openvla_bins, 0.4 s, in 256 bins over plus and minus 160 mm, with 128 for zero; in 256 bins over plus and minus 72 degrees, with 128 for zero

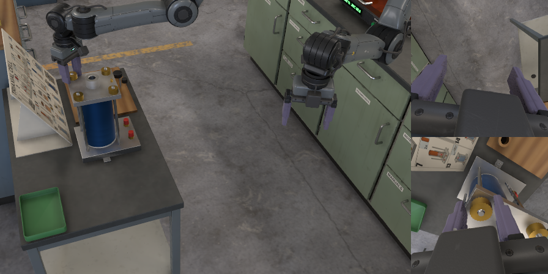R -436 -200 1573, -4 74 67, 50 -57 65, 42. L 255 -41 1233, -4 74 67, -99 -10 6, 94. Base. Camera 1191, 4 -74 -67

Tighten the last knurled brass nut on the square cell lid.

128 128 128 131 62 67 115 128 128 128 128 128 128 255 128 128 128
